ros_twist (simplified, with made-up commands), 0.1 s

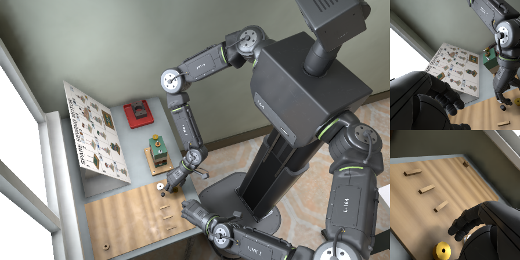R 398 -109 43, 0 0 -100, 100 2 0, 34, tips 13 16 105, 20 63 105, 5 63 105, -8 34 55, -18 33 50. L 443 64 256, 7 -28 -96, -24 92 -29, 19, tips 13 -23 105, 20 -55 106, 6 -55 105, -8 -34 55, -18 -33 50. Base. Camera 661 303 1220, -34 -44 -83, -85 52 8

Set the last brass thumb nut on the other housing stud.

right_twist: {linear: {x: 0.001, y: -0.004, z: -0.024}, angular: {x: 0.00, y: 0.00, z: 0.00}}
right_gripper: {position: 0.034}
right_thumb: {thumb_x: 0.000, thumb_y: 0.000, thumb_z: 0.000}
right_index: {index_x: 0.000, index_y: 0.000, index_z: 0.000}
right_middle: {middle_x: 0.000, middle_y: 0.000, middle_z: 0.000}
right_ring: {ring_x: 0.000, ring_y: 0.000, ring_z: 0.000}
right_little: {little_x: 0.000, little_y: 0.000, little_z: 0.000}
left_twist: {linear: {x: 0.000, y: 0.000, z: 0.000}, angular: {x: 0.00, y: 0.00, z: 0.00}}
left_gripper: {position: 0.020}
left_thumb: {thumb_x: 0.000, thumb_y: 0.000, thumb_z: 0.000}
left_index: {index_x: 0.000, index_y: 0.000, index_z: 0.000}
left_middle: {middle_x: 0.000, middle_y: 0.000, middle_z: 0.000}
left_ring: {ring_x: 0.000, ring_y: 0.000, ring_z: 0.000}
left_little: {little_x: 0.000, little_y: 0.000, little_z: 0.000}
cmd_vel: {linear: {x: 0.000, y: 0.000}, angular: {z: 0.00}}
